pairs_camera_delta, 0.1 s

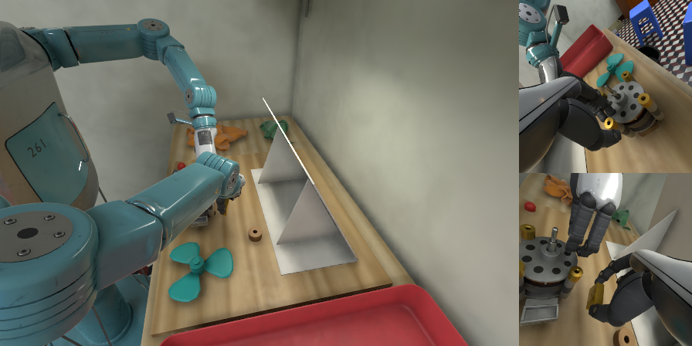R -85 83 661, -18 74 65, 41 -54 73, 16, tips 15 24 124, 29 67 125, 6 44 65. L -148 14 709, -1 80 60, -28 -58 77, 23, tips 15 -28 124, 24 -66 125, 7 -66 125. Base. Camera 547, 1 -80 -60

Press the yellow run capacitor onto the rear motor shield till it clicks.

R: position x=-7 y=+4 z=-10 rotation rx=-0.1 ry=+7.2 rz=+5.4 grip=-14 thumb thumb_x=+5 thumb_y=+30 thumb_z=-11 index index_x=-8 index_y=-30 index_z=-13 middle middle_x=+0 middle_y=+1 middle_z=-1 | L: position x=+0 y=+0 z=+0 grip=-1 thumb thumb_x=+0 thumb_y=+0 thumb_z=+0 index index_x=+0 index_y=+0 index_z=+0 middle middle_x=+0 middle_y=-1 middle_z=+0
